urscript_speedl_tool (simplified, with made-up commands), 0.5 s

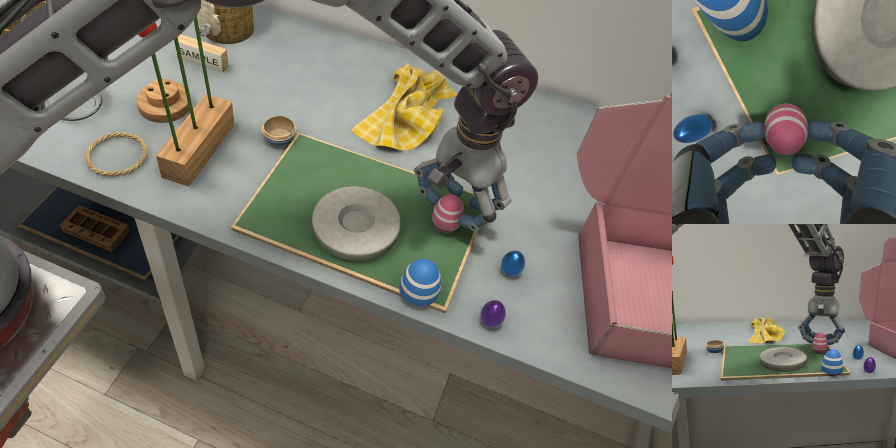R 214 729 626, 1 100 0, -72 0 69, 37, tips 18 -24 131, 18 29 131, -18 16 127, -18 -16 128. Base. Camera 767, 3 78 63, 100 -4 0

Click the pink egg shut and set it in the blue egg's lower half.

speedl(in_tool([-0.001, 0.001, -0.067, 0.00, 0.00, 0.00]), a=5)
rq_move(211)
set_thumb([0.000, 0.000, -0.001])
set_index([0.000, 0.003, -0.001])
set_middle([0.000, 0.003, -0.001])
set_ring([0.000, -0.003, 0.000])
set_base([0.000, 0.000, 0.000])
